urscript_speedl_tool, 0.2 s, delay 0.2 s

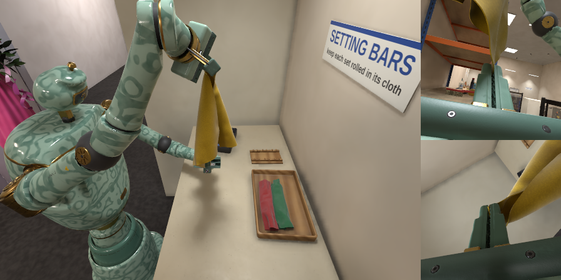R -3 155 550, 41 56 72, -46 81 -36, 2. L -50 525 595, -6 -59 -81, -100 -1 8, 2. Base. Camera 786, -3 57 82, 100 5 0

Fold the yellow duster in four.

speedl(in_tool([0.000, 0.000, 0.000, 0.00, 0.00, 0.00]), a=5) # right
rq_move(255) # right
speedl(in_tool([0.000, 0.000, 0.000, 0.00, 0.00, 0.00]), a=5) # left
rq_move(255) # left
set_base([0.000, 0.000, 0.00])
